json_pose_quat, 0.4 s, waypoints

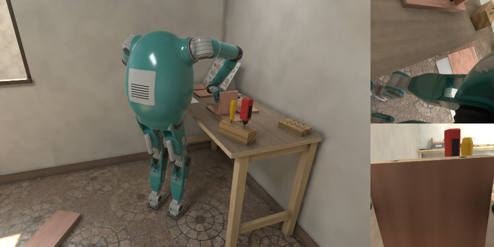R 194 -343 886, -66 -75 1, -75 66 0, 126, tips 0 -76 145, 12 74 146, -12 74 147. L 231 14 876, -31 -76 -57, -70 -22 68, 126, tips 0 75 145, 12 -74 147, -12 -73 147. Base. Camera -1131 -784 1325, 80 45 -41, 49 -87 1
{"right": {"position": [0.194, -0.343, 0.886], "rotation": [0.646, 0.289, -0.643, 0.294], "gripper": 0.126, "thumb": [0.000, -0.076, 0.145], "index": [0.012, 0.074, 0.146], "middle": [-0.012, 0.074, 0.147]}, "left": {"position": [0.231, 0.014, 0.876], "rotation": [0.459, 0.779, -0.424, 0.048], "gripper": 0.126, "thumb": [0.000, 0.075, 0.145], "index": [0.012, -0.074, 0.147], "middle": [-0.012, -0.073, 0.147]}, "base": [0.000, 0.000, 0.000]}

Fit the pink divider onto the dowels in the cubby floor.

{"right": {"position": [0.215, -0.318, 0.887], "rotation": [0.645, 0.282, -0.649, 0.289], "gripper": 0.107, "thumb": [0.000, -0.063, 0.145], "index": [0.012, 0.060, 0.147], "middle": [-0.012, 0.060, 0.147]}, "left": {"position": [0.231, 0.014, 0.877], "thumb": [0.000, 0.075, 0.146], "index": [0.012, -0.073, 0.147]}}
